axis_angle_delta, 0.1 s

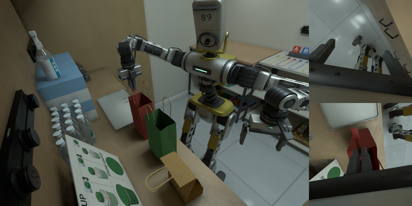R 445 -190 1163, -1 0 -100, -98 18 1, 6. L 291 395 1072, 0 0 -100, 50 -87 0, 110. Base. Camera 818 458 1574, -50 -65 -57, -74 66 -9

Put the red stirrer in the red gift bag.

right position: 0.9 4.6 0.0; rotation: 0.83 -0.55 0.07 0.3; gripper: 0.0
left position: 0.0 0.0 0.0
base: 0.0 0.0 0.0
